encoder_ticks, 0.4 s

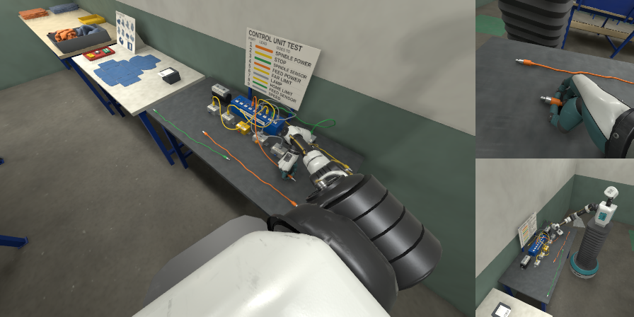R joints 10 42 60 68 -109 -100, 229 -480 -2, -41 -5 -91, 0 100 -5, 2, tips 18 35 105, 19 59 107, 7 44 64, -10 41 57, -21 41 52. Torso joints 438. Base. Head -33 55. Camera 52 -45 730, 48 -31 -82, -54 -84 0
2161,2523,2727,2823,813,909,2,18,35,105,19,59,107,7,44,64,-10,41,57,-21,41,52,438,0,0,2048,1673,2673

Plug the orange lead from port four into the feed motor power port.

2139,2545,2775,2859,804,942,0,19,44,101,20,50,102,7,45,63,-10,43,56,-21,42,50,438,0,0,2048,1673,2673
